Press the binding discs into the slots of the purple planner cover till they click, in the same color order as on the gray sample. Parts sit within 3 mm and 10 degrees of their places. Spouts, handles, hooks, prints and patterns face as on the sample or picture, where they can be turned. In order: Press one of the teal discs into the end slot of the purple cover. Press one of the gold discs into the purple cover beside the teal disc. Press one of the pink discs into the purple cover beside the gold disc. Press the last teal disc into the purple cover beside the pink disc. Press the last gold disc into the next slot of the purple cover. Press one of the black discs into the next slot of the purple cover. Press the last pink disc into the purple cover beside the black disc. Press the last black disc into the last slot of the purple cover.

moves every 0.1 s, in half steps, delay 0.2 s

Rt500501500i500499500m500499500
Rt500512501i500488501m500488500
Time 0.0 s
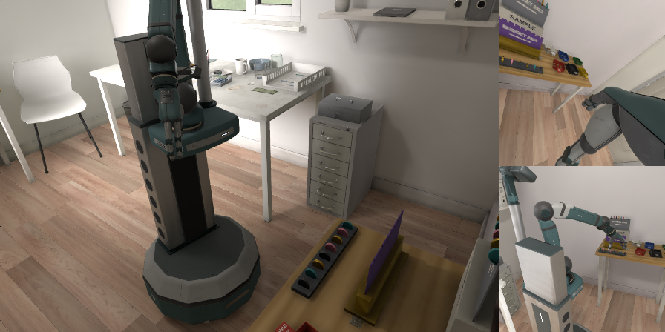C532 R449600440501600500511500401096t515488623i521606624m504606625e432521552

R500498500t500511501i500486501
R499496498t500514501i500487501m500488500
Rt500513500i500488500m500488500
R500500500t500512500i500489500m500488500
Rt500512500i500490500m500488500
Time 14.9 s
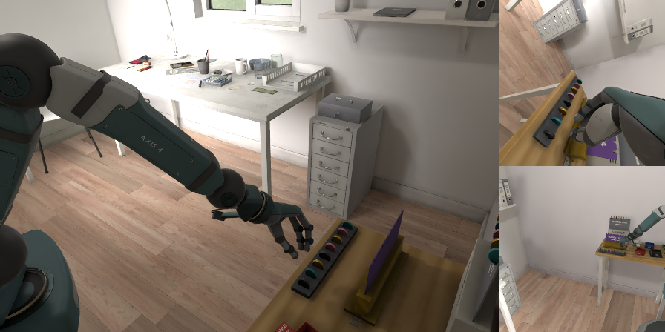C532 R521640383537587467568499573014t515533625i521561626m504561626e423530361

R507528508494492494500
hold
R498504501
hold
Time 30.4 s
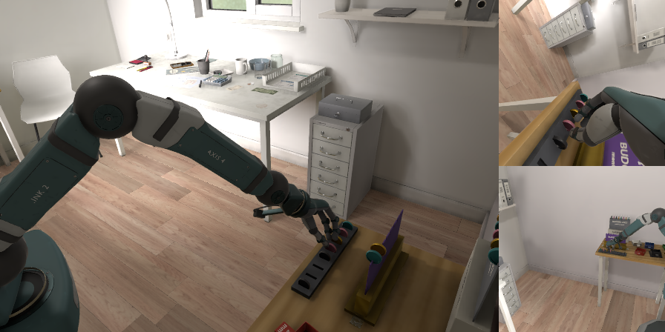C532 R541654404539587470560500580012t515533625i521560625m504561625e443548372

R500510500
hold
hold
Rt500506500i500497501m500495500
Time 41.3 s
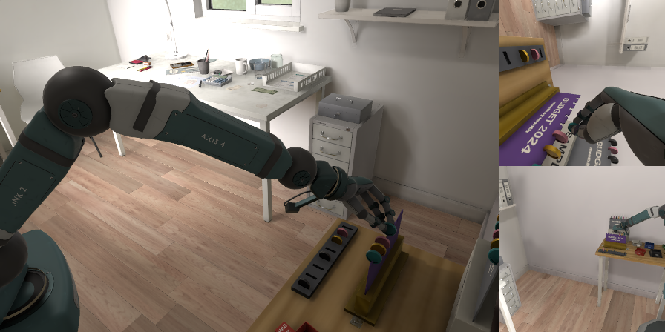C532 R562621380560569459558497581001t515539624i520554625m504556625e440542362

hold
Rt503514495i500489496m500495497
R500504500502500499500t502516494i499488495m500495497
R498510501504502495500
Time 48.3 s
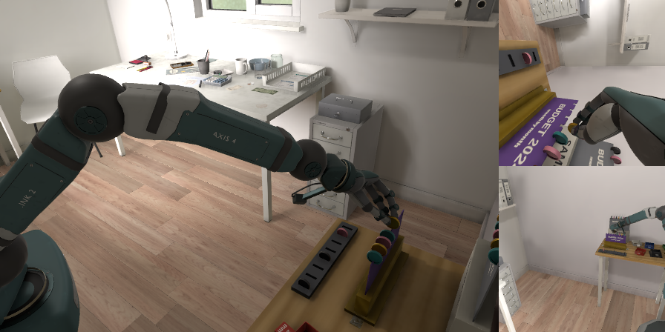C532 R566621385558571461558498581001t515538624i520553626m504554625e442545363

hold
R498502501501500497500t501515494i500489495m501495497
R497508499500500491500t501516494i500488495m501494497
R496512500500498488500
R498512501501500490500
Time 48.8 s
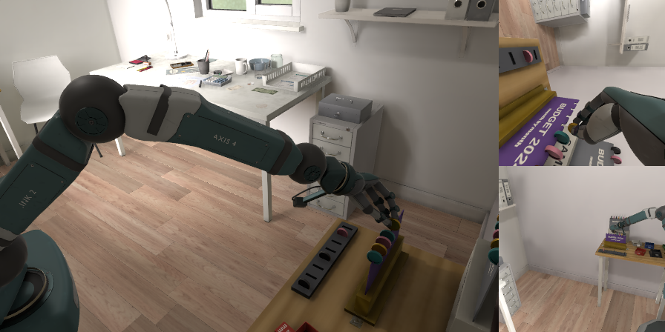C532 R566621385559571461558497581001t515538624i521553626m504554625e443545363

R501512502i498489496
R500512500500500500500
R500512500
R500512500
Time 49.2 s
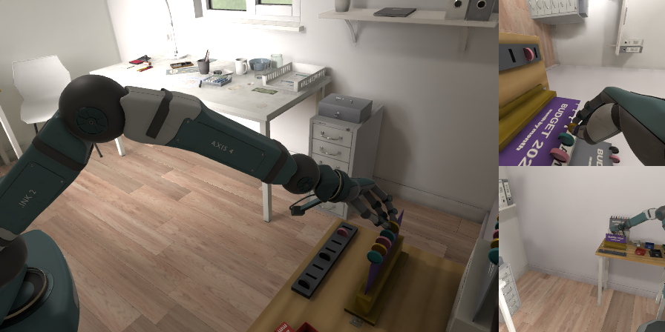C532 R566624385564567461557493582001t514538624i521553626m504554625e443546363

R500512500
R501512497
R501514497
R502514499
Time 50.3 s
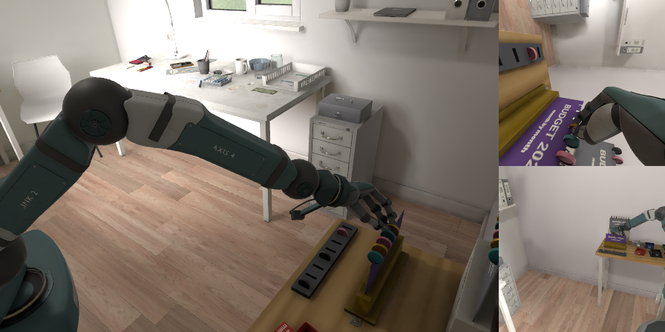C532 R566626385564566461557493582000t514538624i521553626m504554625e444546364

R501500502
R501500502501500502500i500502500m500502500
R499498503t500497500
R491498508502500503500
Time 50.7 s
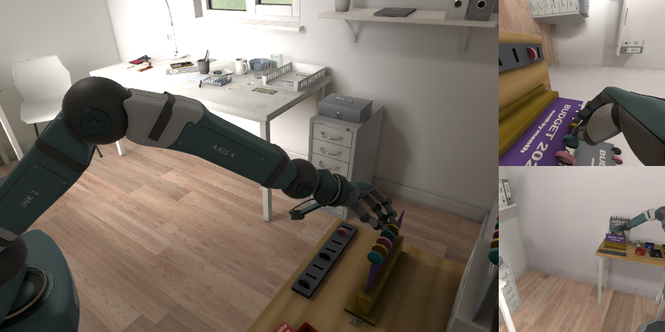C532 R566626385564566462557493582005t514536624i520556626m504557625e443546364

R479496512503500505500t499496500i500502500m500502500
R464496513505502509500t500496500
R448500513506502515500t500499501i500505500m500502500
R431508504504502519500t501501501m500502500
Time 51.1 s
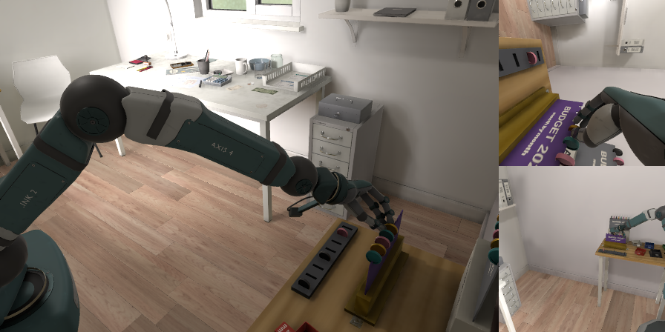C532 R563625387562569463557493582010t513533624i521557626m504558625e441544364

R420514492503502517500i500502499
R418520480501504513500t502501500
R417526471500502512500
R420532467498502505500
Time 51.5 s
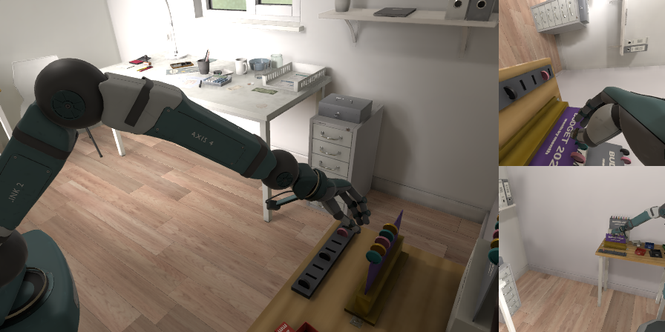C532 R548628387553577464559497580013t514533625i521561625m504560625e432536363

R420536464
R424544467497500499500
R431554472
R453568485
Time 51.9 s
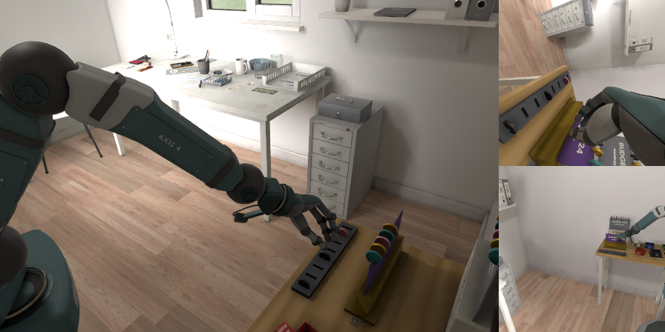C532 R532634381550578463560499580012t515533624i521561625m504561625e426532361

R473580497501500502500
R488576502
R495560503
R498540501
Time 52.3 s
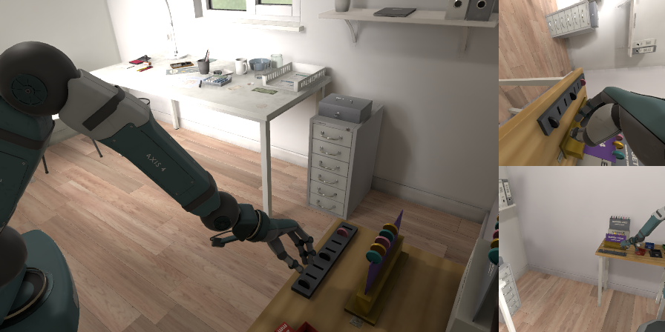C532 R521648378550578462560500580012t515533624i521561625m504561625e429534361

R500526500
R500512500
hold
hold
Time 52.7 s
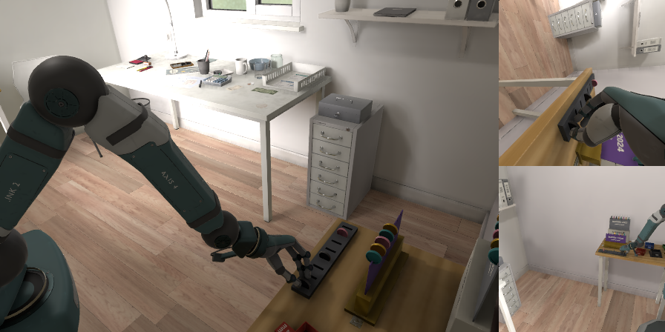C532 R521657378550578462560500580012t515533624i521561625m504561625e435538363

Rt500505500i500497500m500495500
hold
Rt500505500i500496500m500495500
R501502502t500505500i500496500m500495500
Rt500501500m500497500
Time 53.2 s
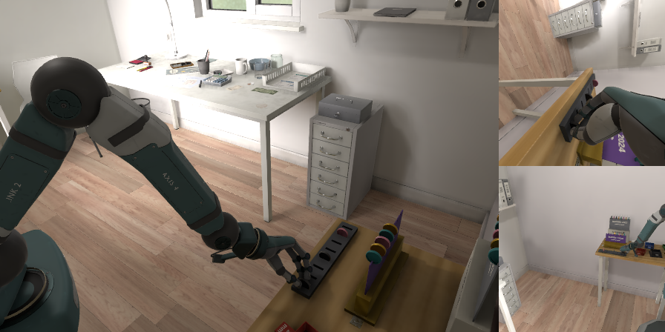C532 R521658378550578462560500580007t515536624i521559625m504557625e435539363

Rt500499500m500501500
R500498500t501506498m500498499
R500492500t501512496i500496498m500497498
R500482500t501515495i500494498m500495498
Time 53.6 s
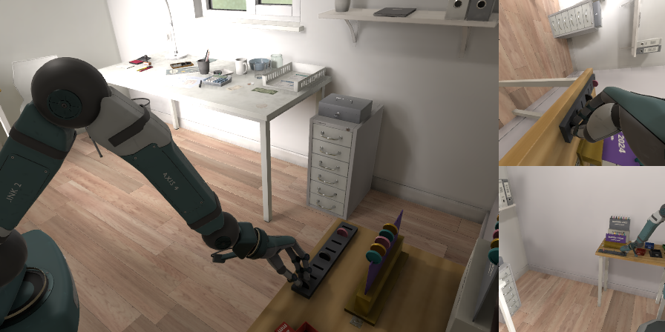C532 R521658378550578462560500580004t515537625i521556625m504555626e435539363

R503472501i500493497
R509458504501500502500m501495498
R521446509t501512496
R540436519
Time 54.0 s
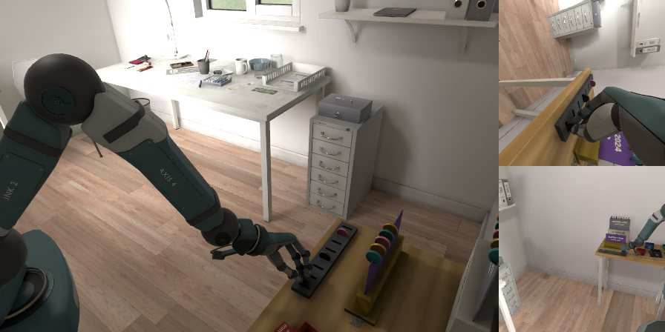C532 R521654378550578462560500580001t515540624i521556625m504555626e433537362

R557432528503500501500
R569434532
R571436533503498501500
R572440535
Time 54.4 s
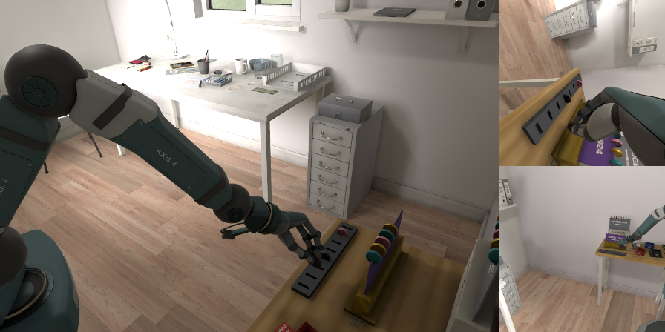C532 R529642382549579463560500580001t516540624i521556625m504555626e429534362

R575440536
R577444535
R579446531
R582452520500500496500
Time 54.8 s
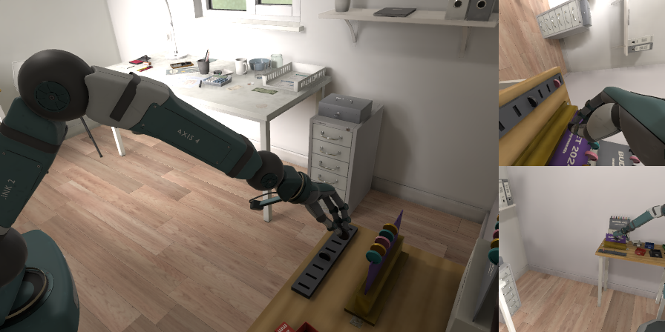C532 R545628389549579464560499580001t516540624i521556625m504555626e433537364

R582462507498498492500
R568484490496498489500
R549506477494498490500
R528518480495500491500
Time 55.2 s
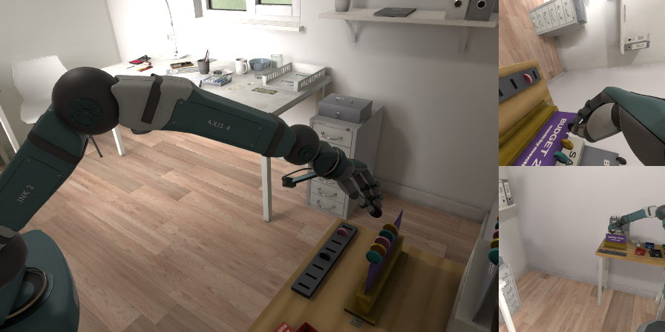C532 R562618393551578464559499581001t516540624i521556625m504555626e441544366

R513520490499500494500
R503514498500500496500
hold
R499500498
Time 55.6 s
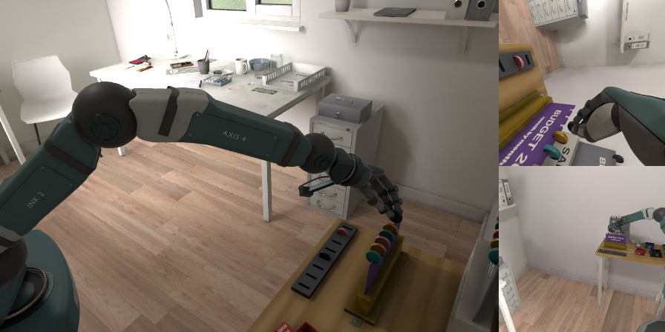C532 R570621389556574462558497581001t516540624i521556625m504555626e446549365

hold
R500500500499498498500t501514495i499492497m500494497
R497506499495494491500t501515494i499491496m500493496
R495510498491492484500
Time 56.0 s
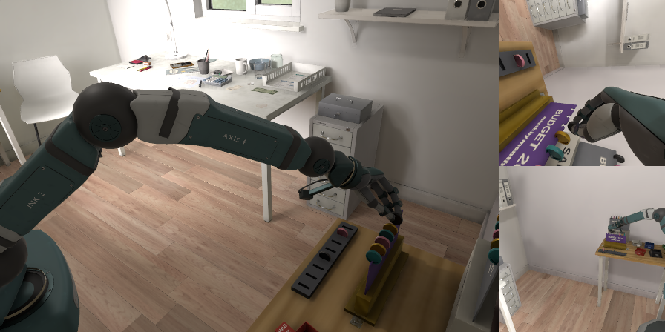C532 R570621389556574462558497581001t516540624i521556625m504555626e445549365

R496512497493494488500
R500512500m500494497
R500512500
R500512500
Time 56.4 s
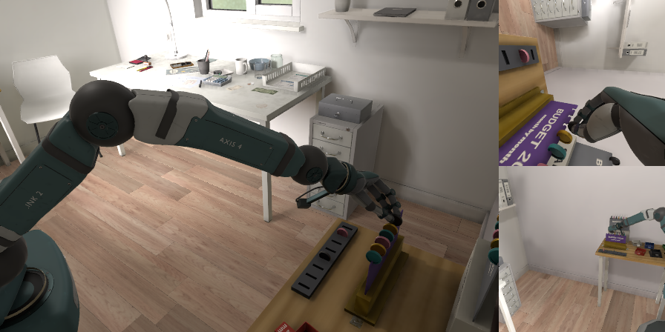C532 R569623389564567462554496584000t516540624i521556625m504554625e445548365

R500512500
R502512499
R502512499
R502514499498500501500
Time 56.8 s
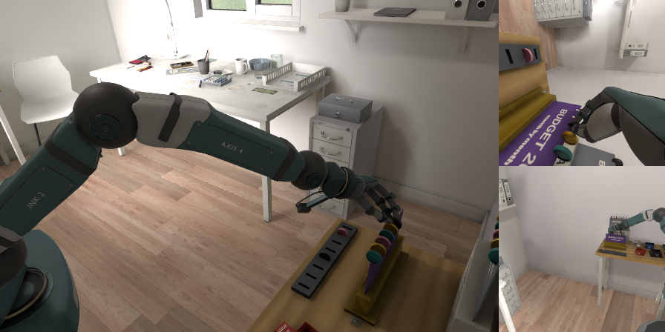C532 R569625389564567462554496584000t515540624i521556625m504554625e446549365

hold
R500514500
hold
hold
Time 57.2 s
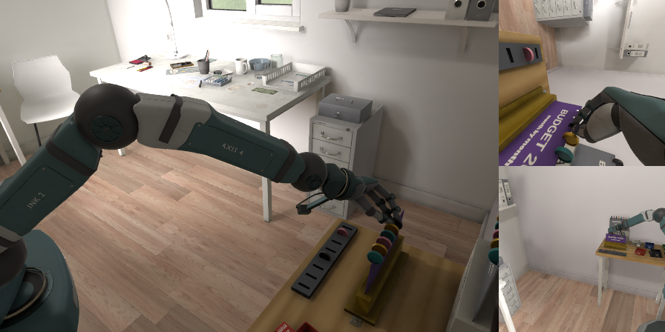C532 R569626389564566461554496584000t515540624i521556624m503554625e446549365

R500506500t502512496i500493498m501495498
R500500500500500500500t501504499i500498499m500498499
R501498502t500499500i500501500m500501500
Rt499497500i500502500m500503500
Ri500502500m500502500
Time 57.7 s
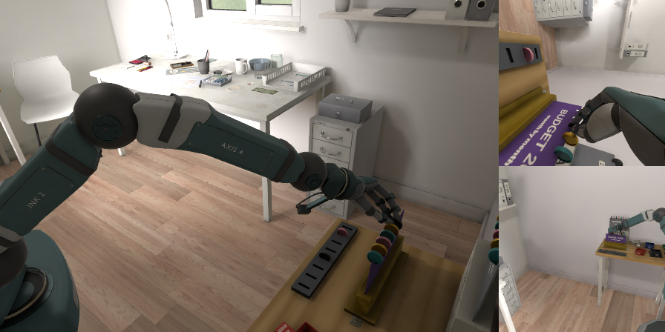C532 R569625389564566462554496584001t515539624i521556625m504555625e446549365

R499498503501500502500
R491496509502500503500t500499500i500498500
R482496517504500507500t500498500i500499500m500502500
R470496528508502514500t500498500i500500499
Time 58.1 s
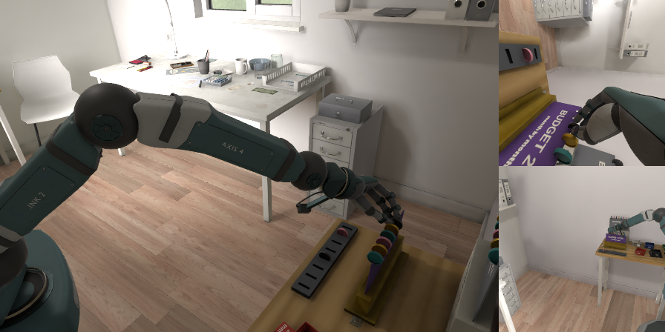C532 R569625390563567462554496584006t514536624i521558625m503557625e445549366

R464500538512504521500t500498500i500501500m500503500
R461510554514506524500i500502500
R464522566515506526500t501498500i500503501
R467534571513506527500
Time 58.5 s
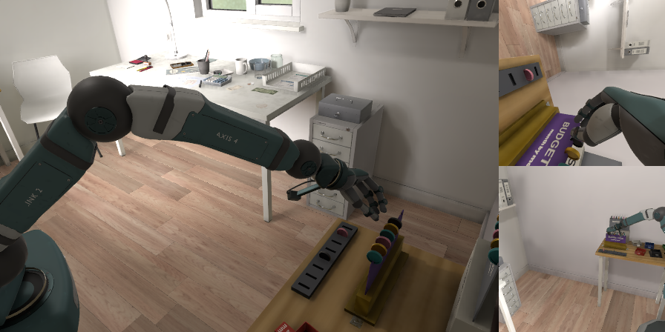C532 R563625396555576465556497583009t514534624i521558624m503560625e443547367

R473544570511506524500
R474556565510504517500m501500500
R478564554506502510500
R481574536503500505500
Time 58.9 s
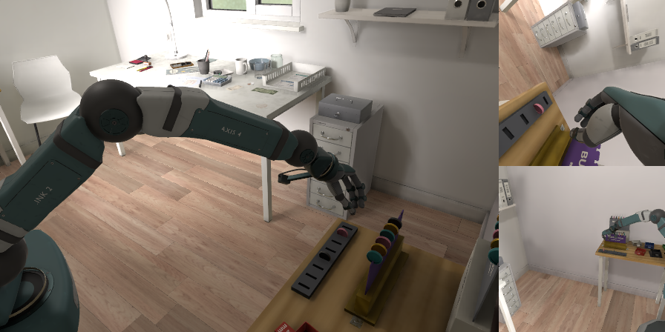C532 R556634411539587471560500580013t515533624i521560625m503560625e444550373

R486580519502500503500
R490572510
R494556506
R497538502
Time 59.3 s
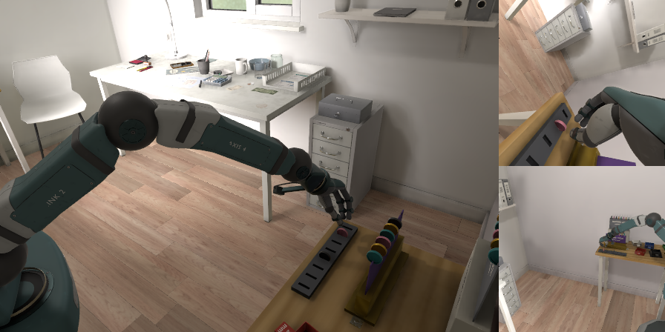C532 R552651418535590473560501580012t515533624i521560625m504560625e449558378

R500524500
R500512500
R500504500
hold
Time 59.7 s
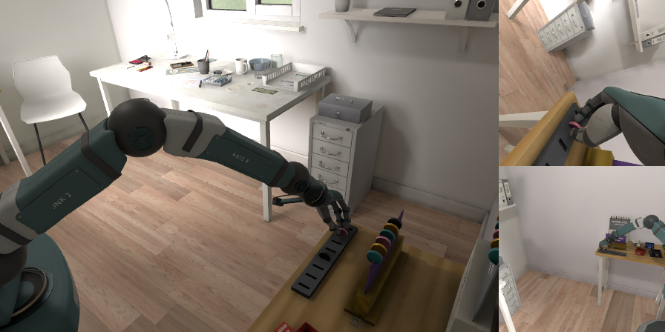C532 R552657418535590473560501580012t515533624i521560625m504560625e450560378

hold
R500498500t500504500i500496500m500496500
hold
Rt500504500i500495500m500495500
R501500502t500504500i500495500m500495500
Rt500504500i500495500m500495500
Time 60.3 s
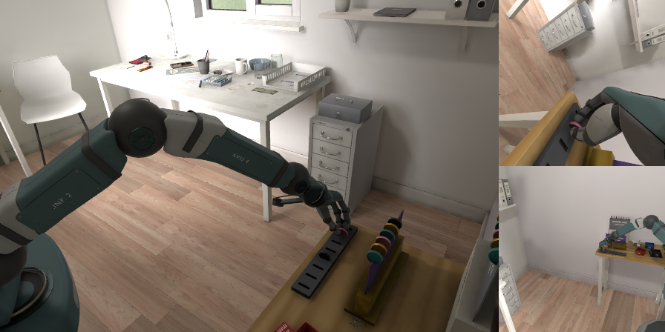C532 R552657418535590473560500580007t515535624i521558625m504558625e450561379

Rt499500500i500499500m499500500
R500498500t500505498i500497498m500499499
R500494500t501510496i500495497m500498498
R500482500t502514495i499492497m500496498
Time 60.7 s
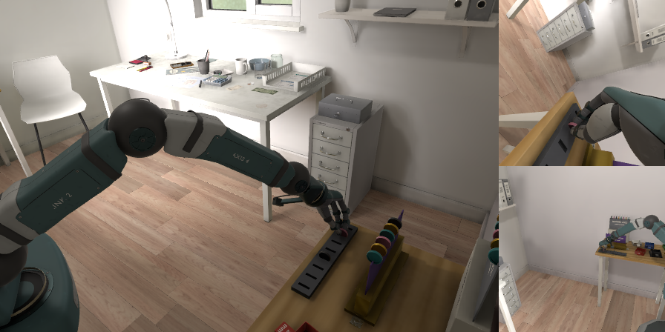C532 R552657418535590473560500580003t515536625i521554626m504554626e450561379

R501470497t501512496m500496498
R504456495
R506446490499500498500
R514432481497500495500
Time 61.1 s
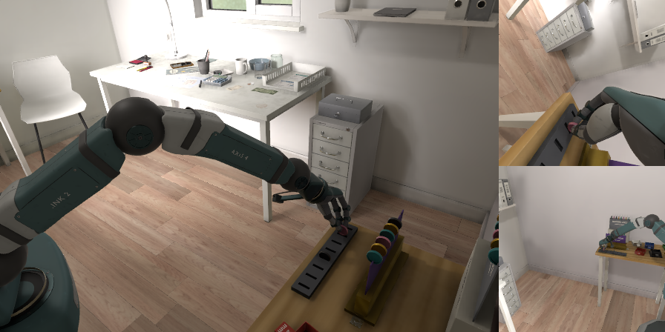C532 R552652418535590473560500580001t515538624i521554625m504555625e449558378

R522422469496500493500
R527418462495500491500
R529420458494500490500
R533422456494500490500
